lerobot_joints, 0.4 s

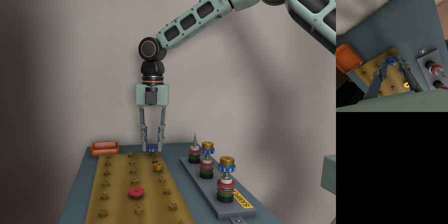R joints 51 40 18 84 -13 58 -106, 467 -362 899, 0 -1 -100, -97 25 -1, 32. Torso joints 304. Base. Camera 568 377 1125, -19 -97 -17, -98 20 1
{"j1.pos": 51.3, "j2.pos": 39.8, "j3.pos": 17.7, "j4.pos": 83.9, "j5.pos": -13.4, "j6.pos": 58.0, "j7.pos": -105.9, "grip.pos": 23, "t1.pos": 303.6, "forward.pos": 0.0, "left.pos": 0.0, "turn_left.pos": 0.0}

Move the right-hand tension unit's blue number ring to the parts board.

{"j1.pos": 51.1, "j2.pos": 40.2, "j3.pos": 17.6, "j4.pos": 83.7, "j5.pos": -13.5, "j6.pos": 57.8, "j7.pos": -105.8, "grip.pos": 20, "t1.pos": 303.6, "forward.pos": -0.1, "left.pos": 0.0, "turn_left.pos": 0.0}
